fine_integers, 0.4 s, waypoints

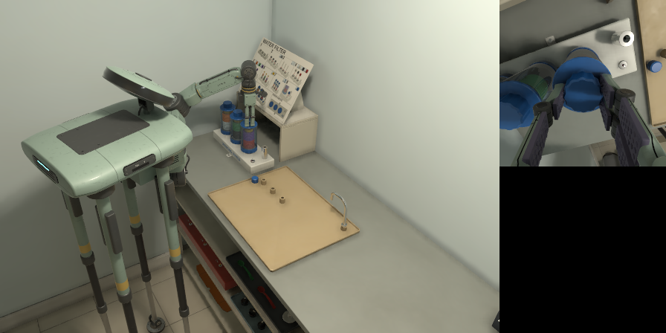R 709 41 212, -1 0 -100, -56 -83 0, 42. Base. Camera -617 -1264 1243, 59 57 -57, 70 -72 0
70895,4102,21190,30043,-9146,-123,4235,0,0,0

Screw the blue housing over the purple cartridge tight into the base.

70977,4297,21302,31133,-4425,-83,5656,2,-6,-4
